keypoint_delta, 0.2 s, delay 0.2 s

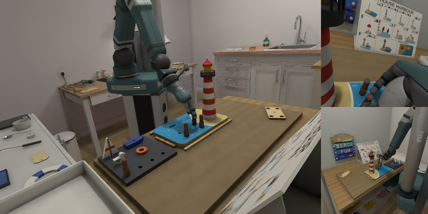R 90 294 697, 35 93 6, 13 2 -99, 11, tips 15 29 124, 15 65 126, 7 44 68. Base. Camera 1239, -4 34 94, 99 12 0

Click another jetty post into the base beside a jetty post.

R513490499473508497478507507t500500500i500500500m500501505 B500500500
